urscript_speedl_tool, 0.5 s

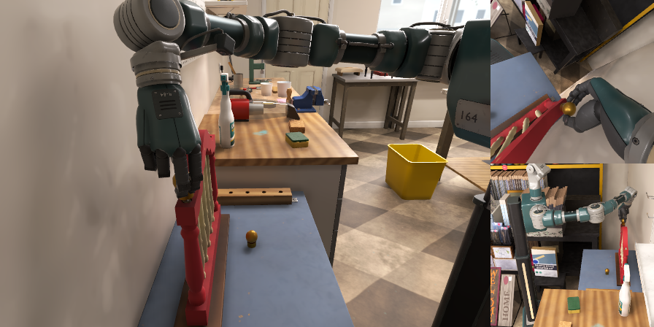R -98 200 394, -12 96 27, 37 29 -88, 25, tips 15 25 124, 23 66 125, 6 65 125, -11 43 56, -22 42 51. Base. Camera 1295, -1 41 91, 100 1 0

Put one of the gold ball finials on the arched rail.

speedl(in_tool([0.005, 0.001, 0.005, 0.00, 0.00, 0.00]), a=5)
rq_move(189)
set_thumb([-0.002, -0.019, 0.004])
set_index([0.002, 0.011, 0.002])
set_middle([0.000, 0.008, 0.003])
set_ring([0.000, 0.000, 0.000])
set_little([0.000, 0.000, 0.000])
set_base([0.000, 0.000, 0.000])
